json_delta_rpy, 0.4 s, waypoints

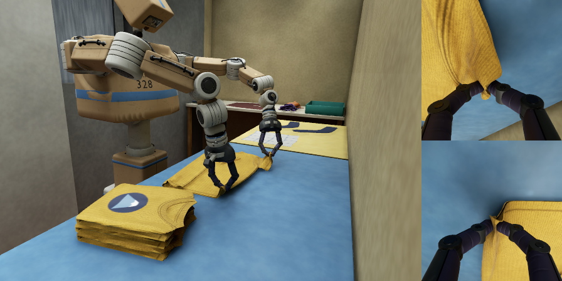R 517 -183 839, 11 24 -97, -99 1 -11, 1, tips 0 -5 147, 0 13 147. L 569 160 860, 25 -40 -88, 89 46 4, 1, tips 0 1 145, 0 -16 145. Base. Camera 797 -834 1169, -44 86 -26, 89 46 2

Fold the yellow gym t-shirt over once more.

{"right": {"position": {"x": -10.7, "y": -1.1, "z": 12.0}, "rotation": {"roll": -2.4, "pitch": -4.4, "yaw": 2.3}, "grip": 0.00, "thumb": {"thumb_x": 0.0, "thumb_y": 18.2, "thumb_z": -9.3}, "index": {"index_x": 0.0, "index_y": -24.1, "index_z": -12.2}}, "left": {"position": {"x": -31.2, "y": -5.0, "z": 30.0}, "rotation": {"roll": 4.8, "pitch": -0.1, "yaw": -6.7}, "grip": 0.00, "thumb": {"thumb_x": 0.0, "thumb_y": -12.6, "thumb_z": -6.6}, "index": {"index_x": 0.0, "index_y": 19.0, "index_z": -7.5}}, "base": {"forward": -0.2, "left": 0.0, "turn_left": 0.0}}
